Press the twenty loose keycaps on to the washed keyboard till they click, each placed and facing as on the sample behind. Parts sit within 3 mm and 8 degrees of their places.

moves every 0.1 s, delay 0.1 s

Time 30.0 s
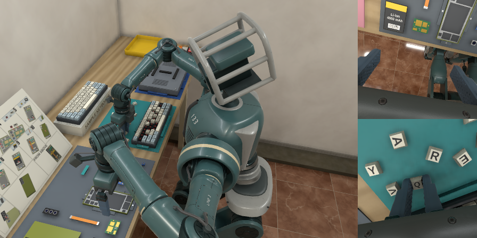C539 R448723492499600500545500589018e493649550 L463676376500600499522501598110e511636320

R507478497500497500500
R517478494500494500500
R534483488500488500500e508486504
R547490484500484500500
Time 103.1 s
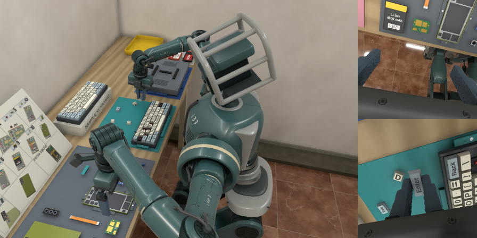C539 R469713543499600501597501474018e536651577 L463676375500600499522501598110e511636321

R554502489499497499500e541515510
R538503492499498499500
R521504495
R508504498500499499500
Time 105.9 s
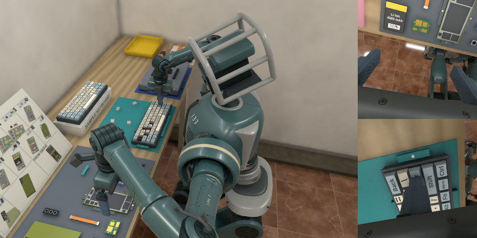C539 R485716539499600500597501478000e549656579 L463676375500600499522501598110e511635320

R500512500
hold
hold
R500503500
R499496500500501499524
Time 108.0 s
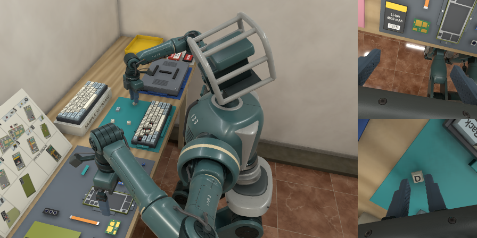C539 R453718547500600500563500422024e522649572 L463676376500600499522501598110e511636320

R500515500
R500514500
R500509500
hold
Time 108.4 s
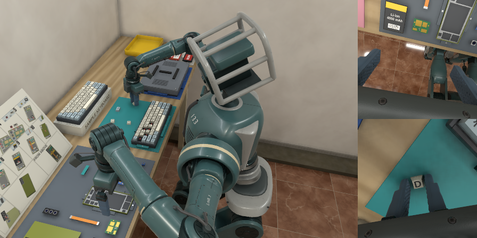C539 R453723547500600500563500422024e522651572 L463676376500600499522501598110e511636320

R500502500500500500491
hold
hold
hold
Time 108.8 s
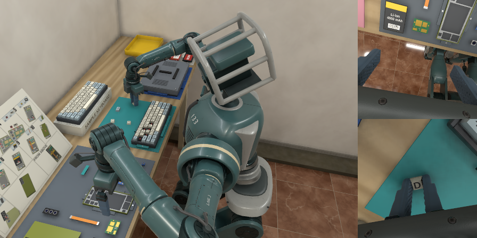C539 R453723547499600500563500422018e522651572 L463676376500600499522501598110e511636320

R501500499
R501493498500499500496
R502485496500495500500
R506479487500484500500
R511478477500471500500
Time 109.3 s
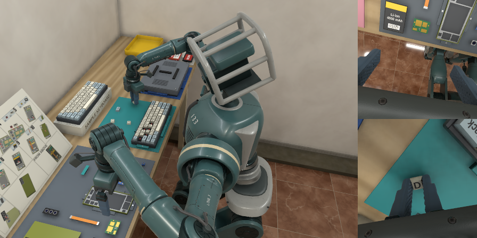C539 R454718545499600500571501429018e523650573 L463676376500600499522501598110e511636320

R515482466500459500500e499490497
R518488460500451500500e497490496
R520495457500447499500
R520499456499446499500
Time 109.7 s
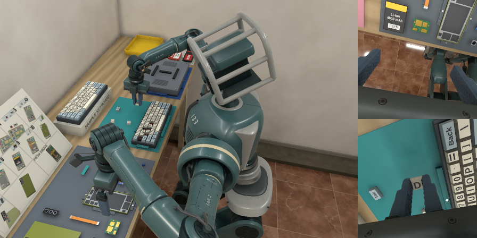C539 R461713529499600501599501488018e522647571 L463676375500600499522501598110e511636320

R520501456499446499500
R520500456499446500500e485494490
R520500456500446500500
R520500457500447500500
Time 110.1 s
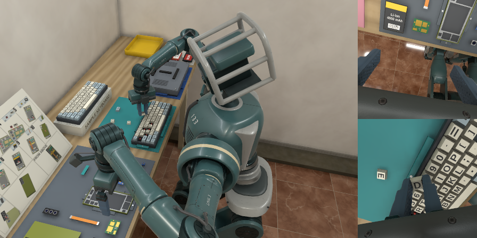C539 R468713510499600500579501562018e515645567 L463676376500600499522501598110e511636321

R519501460500450500500
R516501465499456500500
R511503475499470499500e485498488
R506504486500483499500
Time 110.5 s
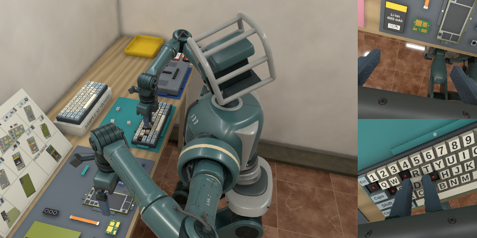C539 R475713495499600500528500596018e507644562 L463676375500600499522501598110e511636321

R502503495500493500500
hold
hold
R500500500
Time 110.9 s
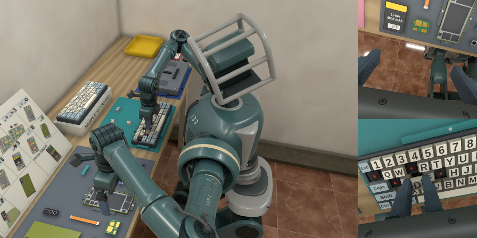C539 R475714494499600500522500597018e506644561 L463676376500600499522501598110e511636320

hold
R500503500
R500505501
R500504501
R500502500500501500510
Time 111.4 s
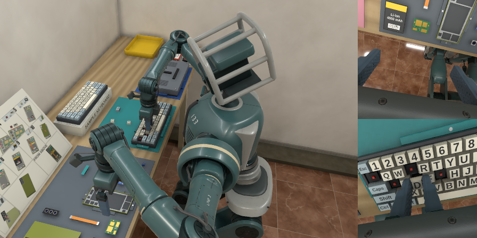C539 R475716494499600500523500597018e505645561 L463676376500600499522501598110e511636320

R500501500500500500505
R500500500500500500500
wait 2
R500498500
R500496500500500500477
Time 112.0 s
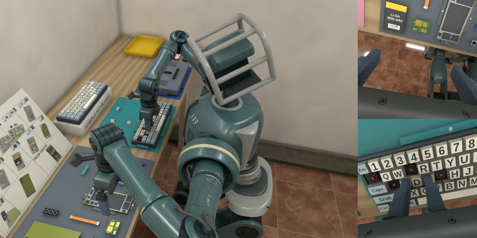C539 R475716494499600500523500597023e505645561 L463676376500600499522501598110e511636320

hold
hold
hold
hold
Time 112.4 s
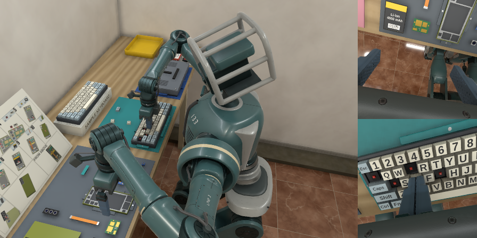C539 R475715494499600500523500597000e506645561 L463676376500600499522501598110e511636320

R500503500
R500507500
R500510500
R500511500
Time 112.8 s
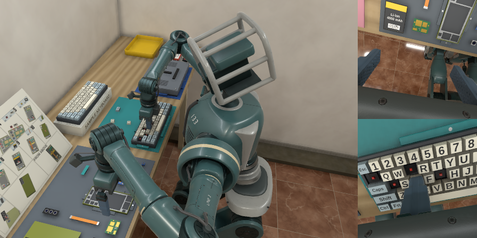C539 R475716494499600500523500597000e505645561 L463676375500600499522501598110e511636320

R500512500
hold
hold
R500503500
R499495500500500499524
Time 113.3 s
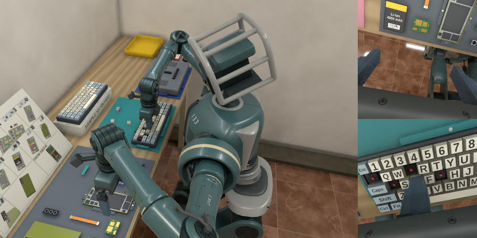C539 R475716494499600500523500597000e505645561 L463676375500600499522501598110e511636320

R495492502500499500500
R489492506500496500500
R474495516499492500500e504500503
R459499524500487500500
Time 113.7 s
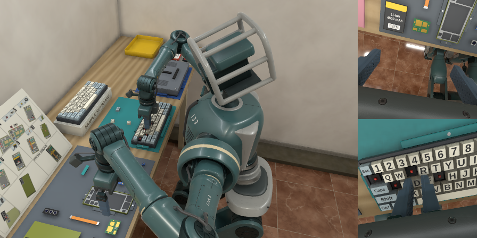C539 R472713496500600500519500598023e506645562 L463676375500600499522501598110e511636320

R452504529500485500500
R454510528500485500500
R466513520500490501500
R481512511500494501500
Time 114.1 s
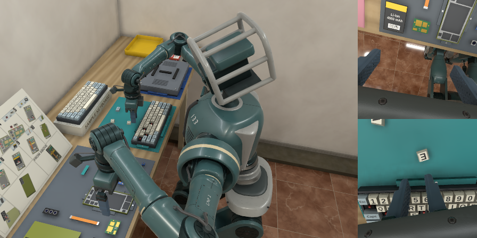C539 R454716508500600499499501600024e504649562 L463676376500600499522501598110e511636320

R493507504
hold
hold
hold
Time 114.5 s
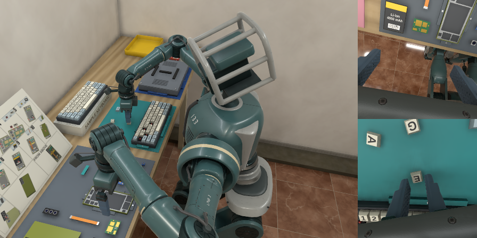C539 R451718510499600499496501600024e504651562 L463676376500600499522501598110e511636320

R500508500
R500515499
R500515499
R500509500e498500498
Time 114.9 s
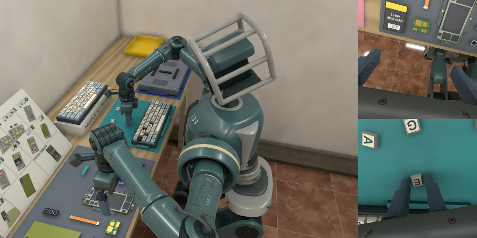C539 R451722510499600500496500600024e503653561 L463676376500600499522501598110e511636320

R500504500
R500501500500500500491
R500501500
hold
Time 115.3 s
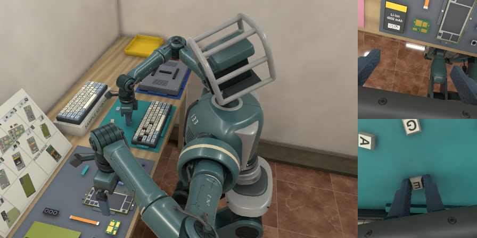C539 R451723510499600500496500600018e503652561 L463676376500600499522501598110e511636321

hold
R500500499
R501493499500504500496
R502485498500511500500
R505479496500526500500
R508478494500540500500
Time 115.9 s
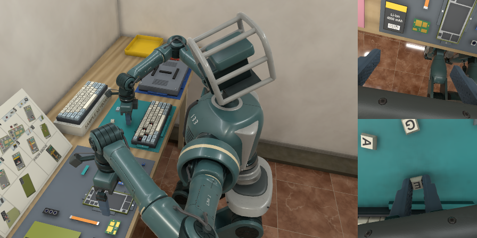C539 R451719509499600500507500600018e504650561 L463676376500600499522501598110e511636321

R510482493500551500500e504485499
R512488492500556500500
R512495491500559500500
R512499491500559499500
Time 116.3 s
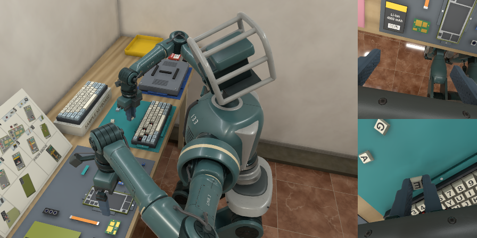C539 R456713506499600500572501569018e505645561 L463676375500600499522501598110e511636320

R512500491500559499500e500491497
R512500491500559500500e501489497
R512500491500559501500e501489496
R512500491500560500500e501490496
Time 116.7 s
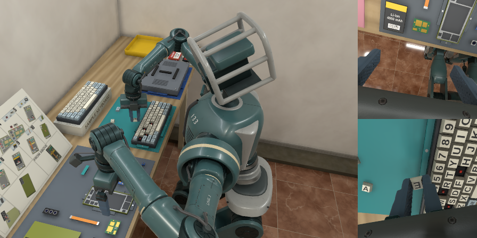C539 R460713502499600500600501491018e505641559 L463676375500600499522501598110e511636320

R512500491500560500500e501490496
R512500491500560500500e500490495
R512500491500560500500e500489495
R512500491500559500500e500489494
